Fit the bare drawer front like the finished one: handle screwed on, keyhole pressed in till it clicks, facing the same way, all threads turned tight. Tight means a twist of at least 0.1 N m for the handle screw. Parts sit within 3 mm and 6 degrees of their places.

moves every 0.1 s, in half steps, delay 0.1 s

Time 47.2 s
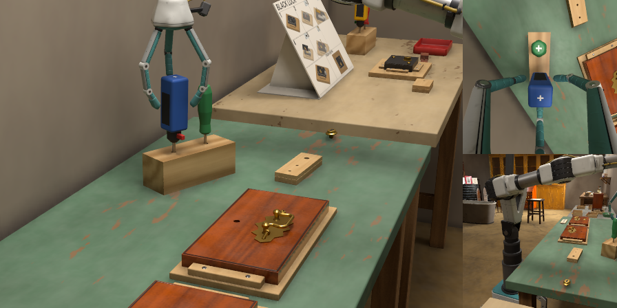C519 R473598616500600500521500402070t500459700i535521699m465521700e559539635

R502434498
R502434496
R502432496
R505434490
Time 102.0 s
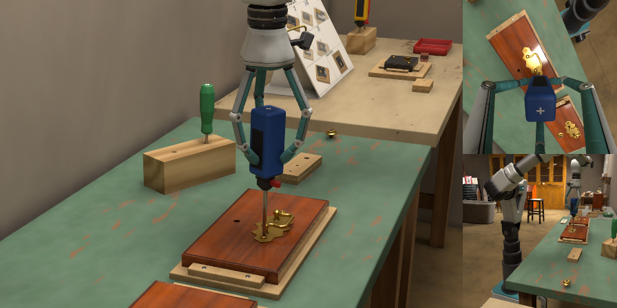C519 R515598535502600501515501401041t500471698i524514699m479513698e563506605

hold
hold
hold
hold
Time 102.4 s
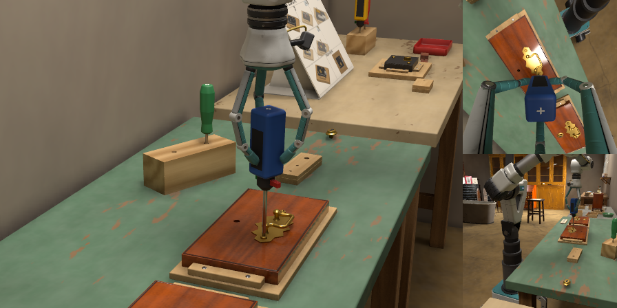C519 R515598535502600501515501401041t500471698i523514699m479513699e563506606

hold
hold
hold
R502496498i468479486m524483491
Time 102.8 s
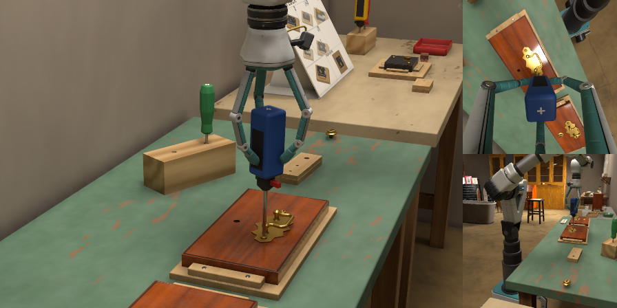C519 R515598535502600501516501401041t500471698i525513699m481514699e563506605

R502496498
Ri464483486m519480491
Ri463484486m518479492
Ri462485486m517478492
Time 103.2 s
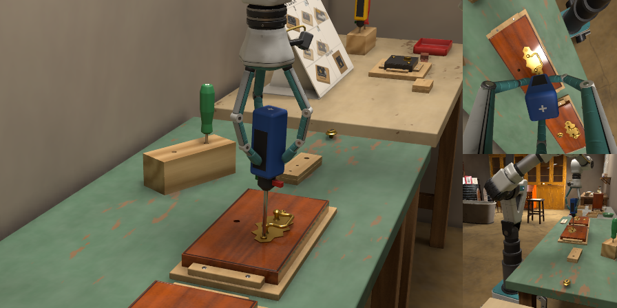C519 R515598535502600501516501401041t500471698i527512699m483515698e563506605

R502498498t501524493i461483485
hold
hold
Rt501524493i464482485m521480490
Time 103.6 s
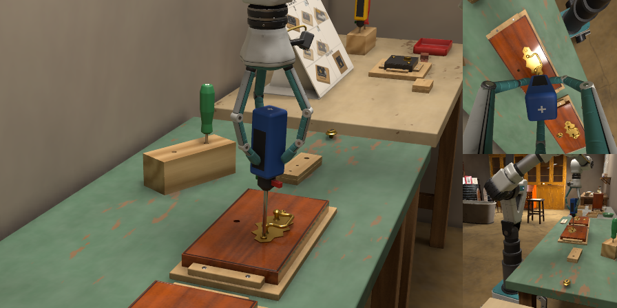C519 R515598534502600501516501401041t500471698i525513699m481514699e563506606

R500498498500496500500
R502498498500486500500
R502488498500482500500
R502472498
R502448502
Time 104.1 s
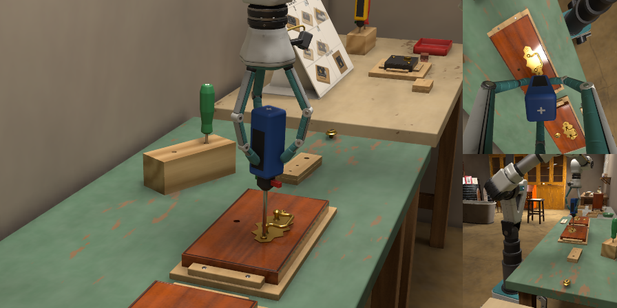C519 R515598535502600501523501403041t500472698i523515699m479512699e563507606

R507420512500500500500t501524493i467480486m525481490
R519410537500504500500i473479489m531486487
R531426568500508498500i477478490m535488487
R539454595500510498500
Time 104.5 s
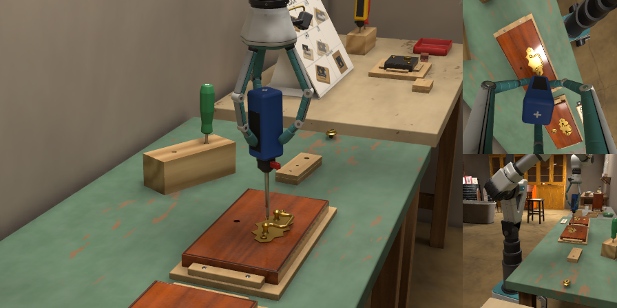C519 R516588537502600501523501403041t500472698i520516698m476511699e568502610

R544488609498512498500i473478488m531486487
R543522601498510498500i470479487m528484488
R534548580500510498500
R522556551i468481487m526483489
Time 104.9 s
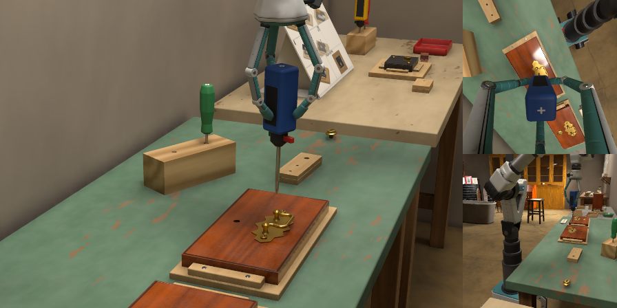C519 R521585551502600500518500402041t500472698i523514699m480513699e574501622

R514552525
R507538508
R504522500500500500500
R502508498
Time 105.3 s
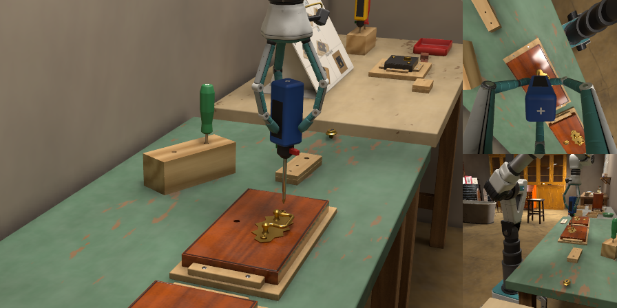C519 R524594558503600500516499401041t500472698i523515699m479512699e575504628

hold
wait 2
R500498496
R500504496
R500508496
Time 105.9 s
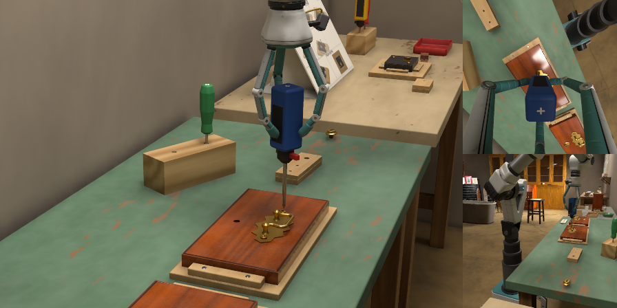C519 R524595558503600500516499401041t500472698i522515699m479512699e574504628

R500510498
R502510498
R502510498
R502512498
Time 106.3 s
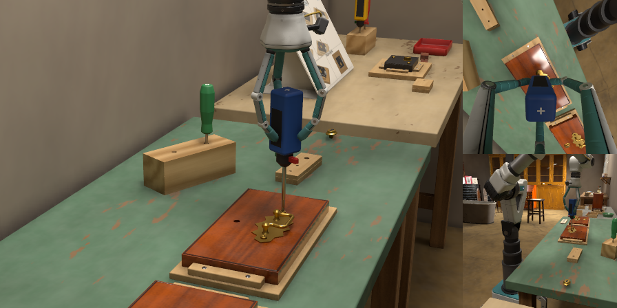C519 R524597558503600500516499401041t500472698i522515699m479512699e574505628

R502512498
R502512498500502500500
R502508498
hold
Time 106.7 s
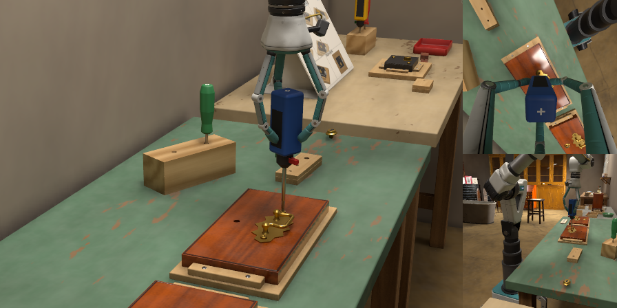C519 R524597558503600499515499401040t500472698i522515699m479512698e574505628

R500506498
hold
hold
hold
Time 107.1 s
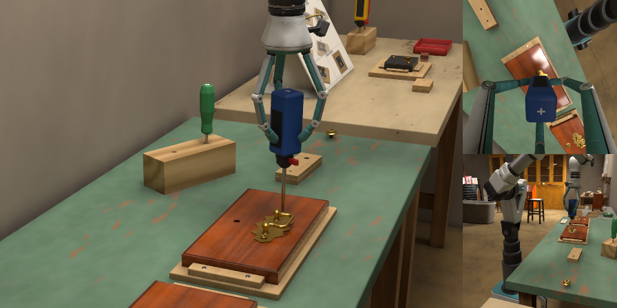C519 R524597558503600499515499401041t500472698i522515699m479512698e574505628

hold
hold
R502506498
hold
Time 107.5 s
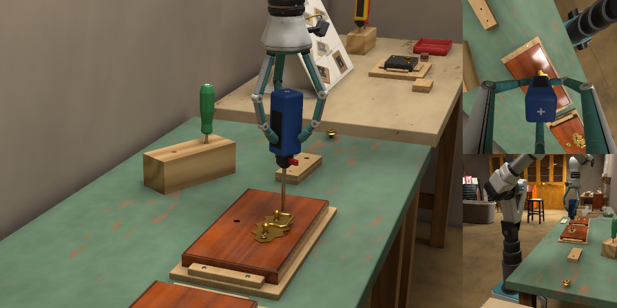C519 R524598558503600499515499401041t500472698i522515699m479512698e574505628

hold
R502506498
hold
hold
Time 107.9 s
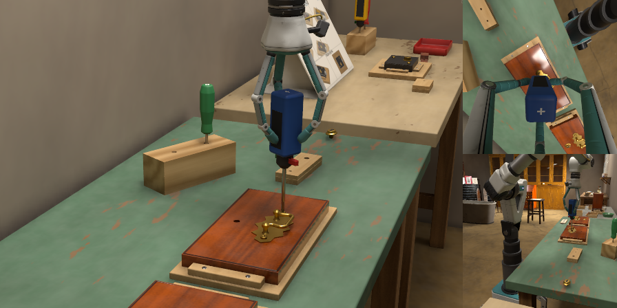C519 R524598558503600499515499401041t500472698i522515699m479512698e574505628

R502506496
hold
Rm526483490
R502506498
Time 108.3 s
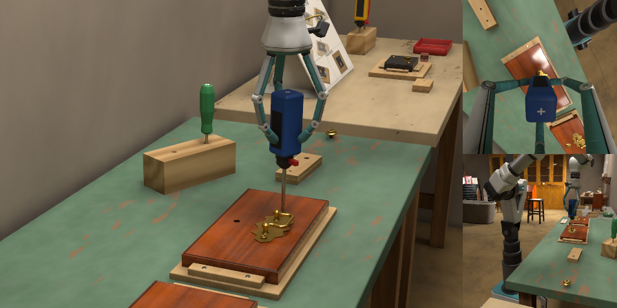C519 R524598558503600499515499401041t500472698i522515699m479512698e574505628

hold
hold
R500506498502502500500
hold
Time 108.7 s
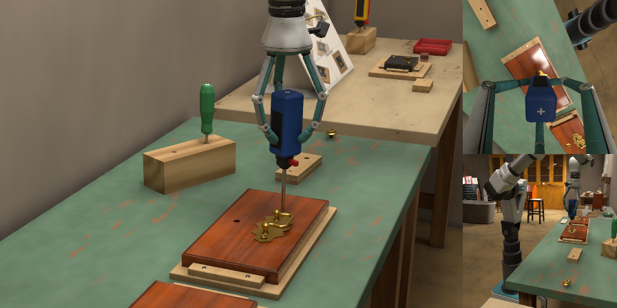C519 R524598558503600499515499401041t500472698i522515699m479512699e574505628

hold
hold
R502506498
hold
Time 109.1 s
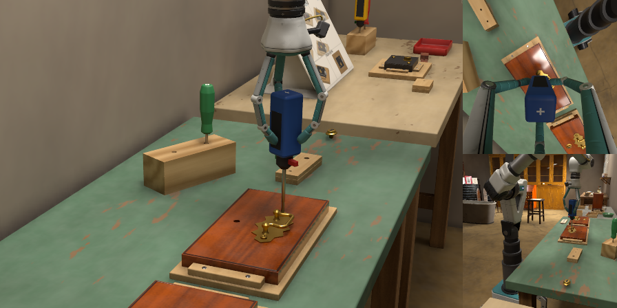C519 R524598558503600500514500401041t500472698i522515699m478512699e574505628

hold
R502504498
R502502498
hold
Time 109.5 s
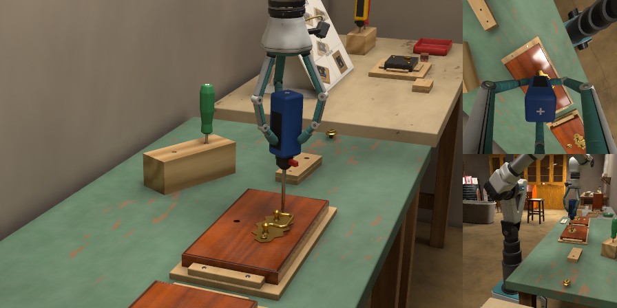C519 R524598558503600500514500401041t500472698i522515699m478512699e574505628

hold
hold
R502504496
hold
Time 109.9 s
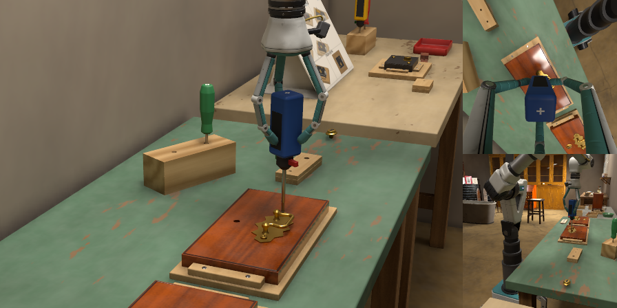C519 R524598558503600500514500401041t500472698i522515699m478512699e574505628

hold
R500502498
Ri469479486m526484490
hold
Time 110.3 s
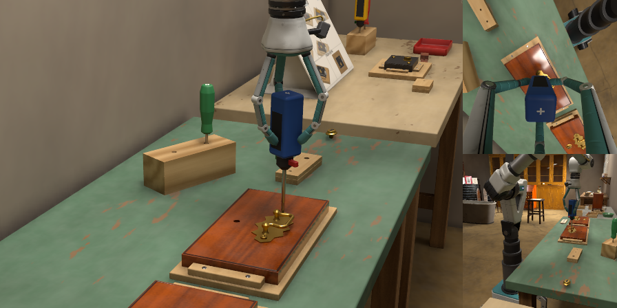C519 R524598558503600500514500401041t500472698i522515699m478512699e574505628

R502504498500502500500
hold
hold
hold
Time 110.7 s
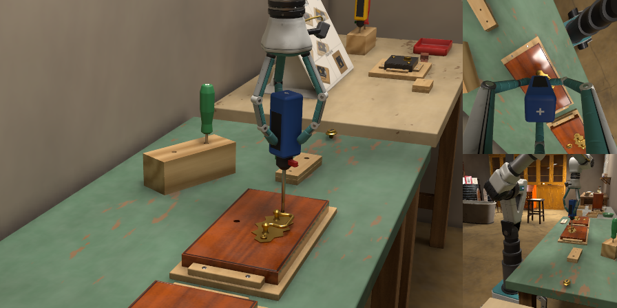C519 R524598558502600500514499401041t500472698i522515699m478512699e574505628

hold
hold
R500496498
Rm524482491
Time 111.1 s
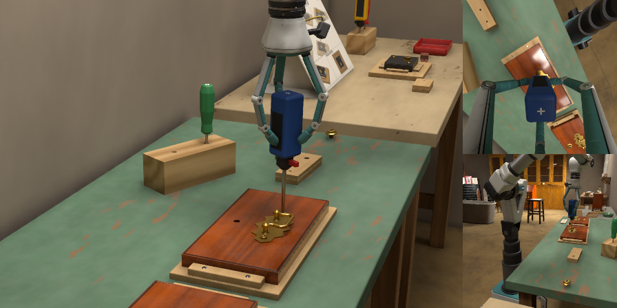C519 R524598558502600500514500401041t500472698i523514699m480513698e574505628

Ri465483487m521480491
Ri463485487m517478492
hold
Ri460485485m516477492
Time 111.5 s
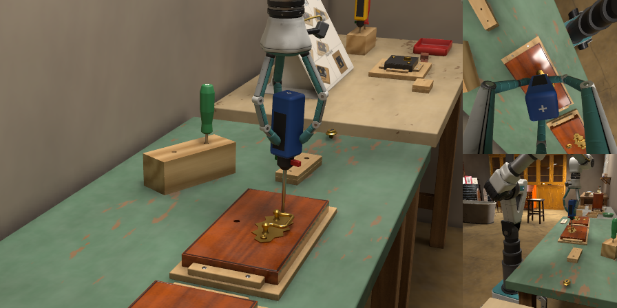C519 R524598558503600500514500401041t500472698i526513699m482514698e574505628

R502498496i462484485m518478491
hold
Rt501524493i466482486m522479490
hold
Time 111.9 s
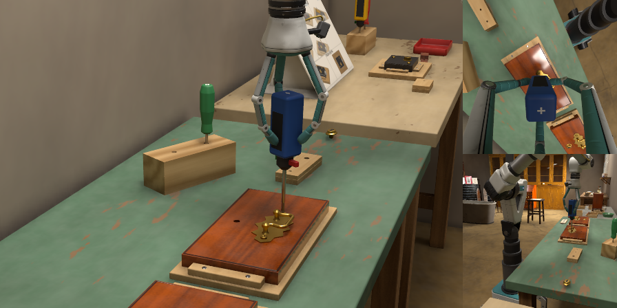C519 R524598558502600500514499401041t500472698i522515699m479512699e574505628

R502498498500496500500
R502498498500488500500
R502498498500480500500
R500498498500474500500
R500498498502478500500t501524493i469481487m525482490
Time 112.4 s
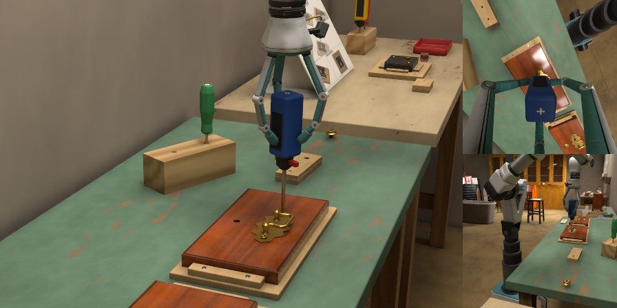C519 R524598558502600500519499402040t500472698i521516699m478511699e574506629

R500496498t501524493m527483490
R502488498i473479488m529484489
R502474496
R496452504i474478488m530486489
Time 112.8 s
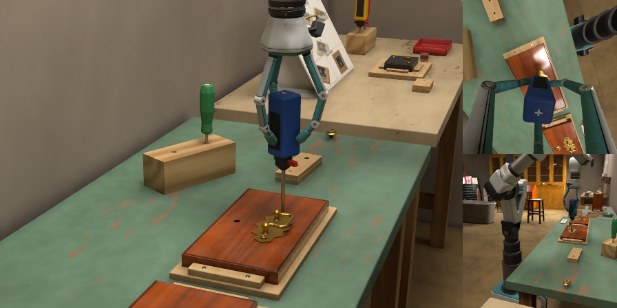C519 R524598558502600500529500404041t500472698i519517698m475509699e573506629

R485430515500500500500
R467424537i474477488m530486489
R444430562500502500500
R426444584500506500500
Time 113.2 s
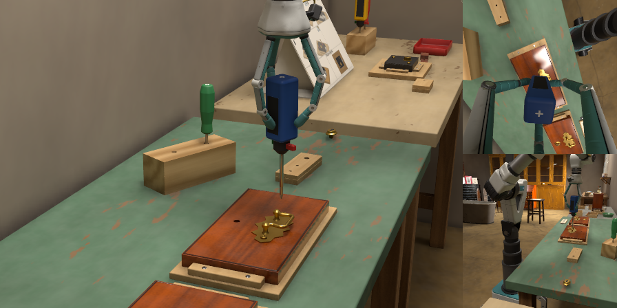C519 R521589562502600500529500404041t500472698i519516698m476510699e576504630

R413456599500508500500
R409468605500510500500i473476487m530486489
R407476605502510500500
R407484605502510500500
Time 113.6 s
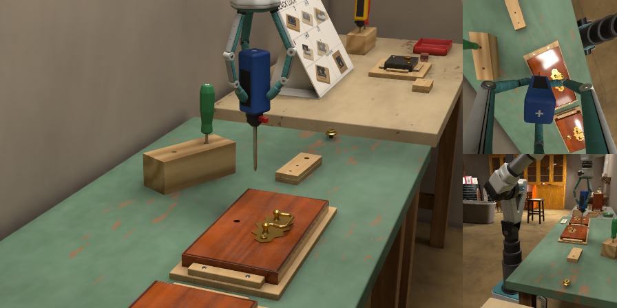C519 R508582576503600500525499403041t500472698i520516699m477511699e575508633

R405490605502510500500
R406494607502510500500i474476487m530487489e471534492
R406498607502510502500e465538487
R408502607502510502500e459544481
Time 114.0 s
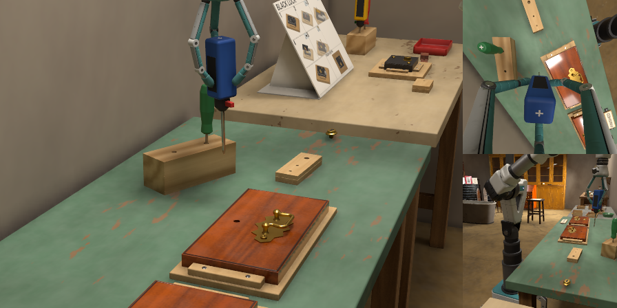C519 R493581593504600500519499402041t500472698i521516699m477511699e571513632

R407506605502510502500e450554474
R413514599i471476487e445558466
R424520586500506502500
R445524564
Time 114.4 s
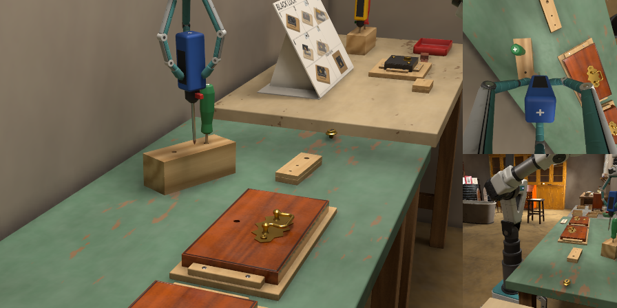C519 R479583609504600499515499401041t500472698i522515699m479512699e563521628

R465526541
R484522521
R494514506
hold
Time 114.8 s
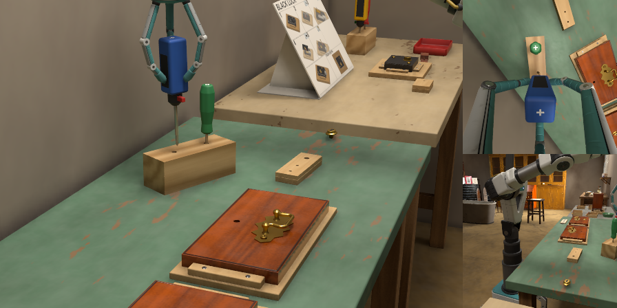C519 R473587616503600499514499401041t500472698i522515699m479512699e560525627

R502500498502500500500
hold
R502496496
hold
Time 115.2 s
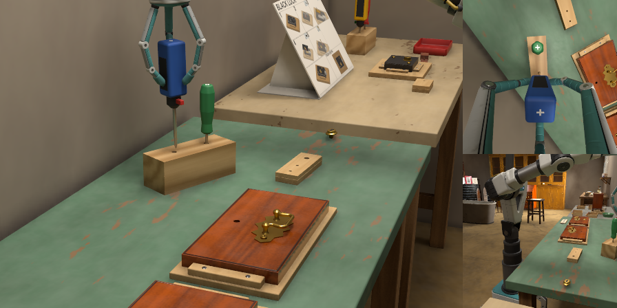C519 R473588617503600500514499401041t500472698i522515699m479512699e560526626

Rm527485490
hold
R504498496500500502500
R506502496498500506500
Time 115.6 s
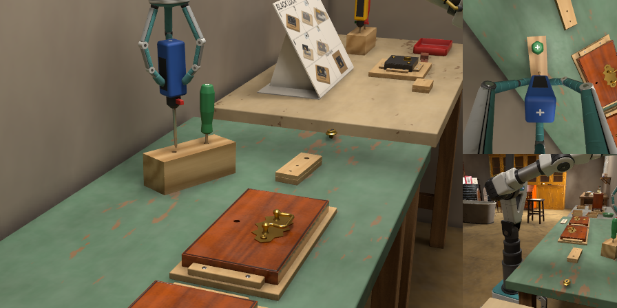C519 R473588617503600500514499401040t500472698i522515699m478512699e560526626

R506506496
R506508498
R504510496
R502510496
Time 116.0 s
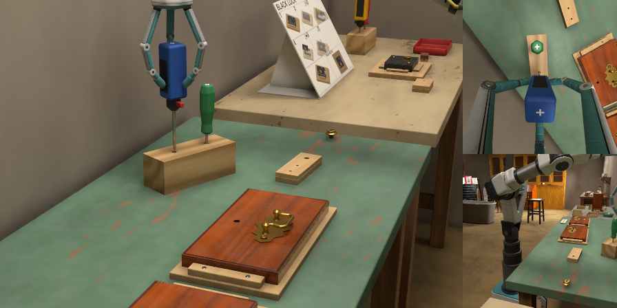C519 R473590617501600499514499401040t500472698i522515699m478512699e561525629

R502508496
hold
hold
hold
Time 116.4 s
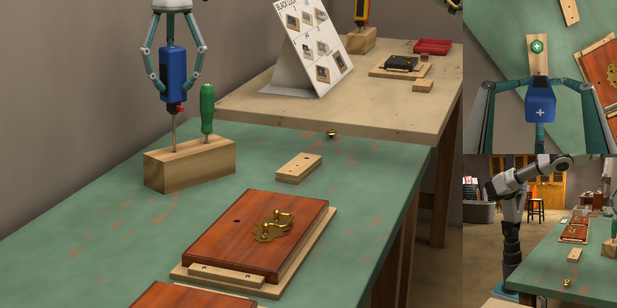C519 R473591617501600499514499401040t500472698i522515699m478512699e562526630

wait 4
R504496496
hold
hold
R502494496
hold
hold
R502500496
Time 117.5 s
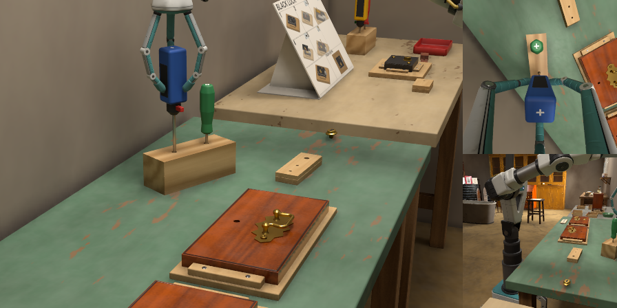C519 R473591616501600499514499401040t500472698i522515699m478512699e562526630

R502518496
R502540498
R502560498
R502570500
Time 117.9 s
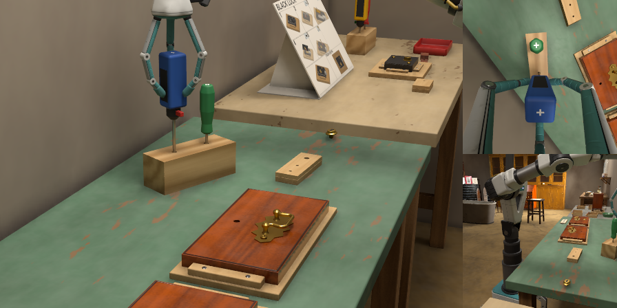C519 R473596616501600499514499401040t500472698i522515699m478512699e561528631

R502560498
R502544498
R502524498
hold
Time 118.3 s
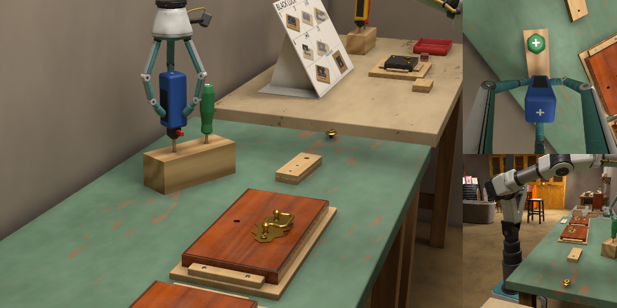C519 R473605617501600499514499401040t500472698i522515699m478512699e561531633

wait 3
R502496496t500512497i485487495m514492496
Rt500500501i500500501m500500501
R502494496t500499500i501500500m499500500
Rt500499500i501501500m499501500
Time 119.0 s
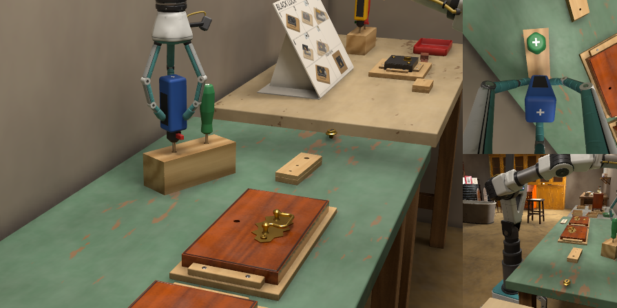C519 R473606617501600499514499401042t500471699i523515699m478512700e561531633

R502494498t500499499i501500499m499501499
R502492498t500498499i501501499m498501499
R504488498t500491500i508504500m490506500
R502484496t500489501i511504500m488507500
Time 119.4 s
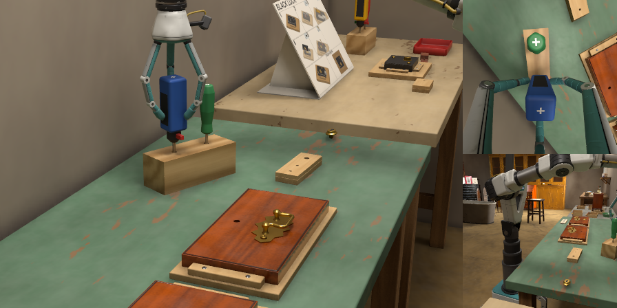C519 R473605617500600499514499401048t500468698i525517699m475514699e561531633

R502472496t500492501
R502460496t500498501
R502448498
R504440498
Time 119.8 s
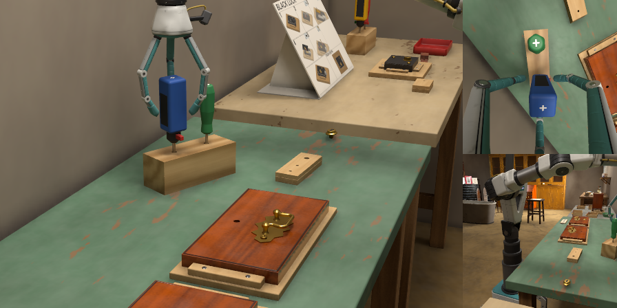C519 R473601616500600499514499401070t500458699i536521699m464520699e561529632

R502438498
R502436498
R502436496
R502434496
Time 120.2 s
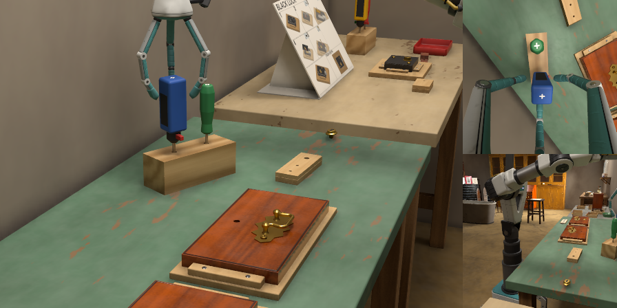C519 R473592617500600499514499401070t500459700i536521699m464520699e561526630

R502436496
R504436498t500503500i498499501m502499500
R517444509t500509500i493496501m507496500
R534458522500502500500t500512500i490494500m510494500
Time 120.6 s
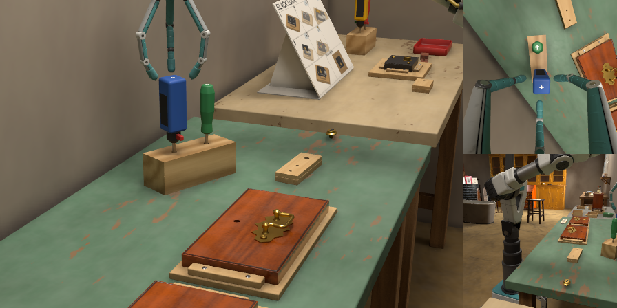C519 R473583617500600499514499401069t500459700i535521699m464520699e561524627

R559482546500504500500t500512500i489494500m510494500e555472564
R583502568500508500500t500506500i495497500m509495500e581472594
R602520583500512500500t500504500i496497500m504498500e598476611
R611532588500518500500t500503499i497498499m502499499e606486613
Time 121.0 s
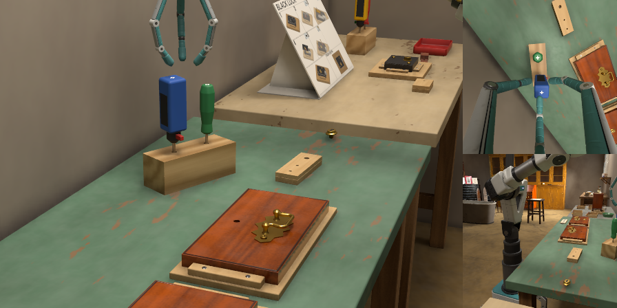C519 R479579622500600499512499401042t500473700i524514700m476513699e568519634

R613540590500524500500t500511497i487492496m511494497
R613544590500528500500t500503499i497498499m503499499
R613546590500530500500t500508498i489494497m512494497
R611546588500532500500t500494502i506504502m495503502
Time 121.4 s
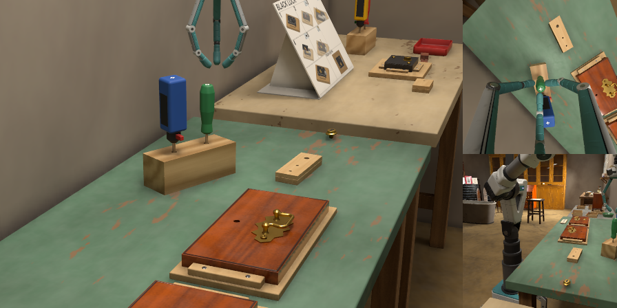C519 R498586638499600499499499400026t500481698i516509697m484510698e589517655

R611550588500532498500
R609550586500534498500
R609552586500534498500e605544569
R609554586500534500500
